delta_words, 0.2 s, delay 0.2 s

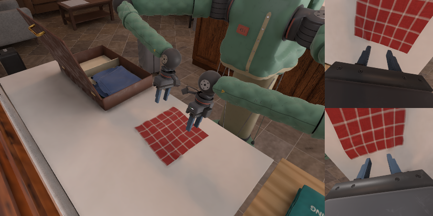R 4 610 742, -19 97 -15, -73 -25 -64, 45. L 138 613 566, -21 96 -16, 73 27 63, 45. Base. Camera 736, 1 67 74, 100 -1 0

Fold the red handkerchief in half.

R left 52 down 12 near 42 tipaway 4 cw 1 tipright 6 L left 55 down 12 near 45 tipaway 4 cw 1 tipright 6 B500500500
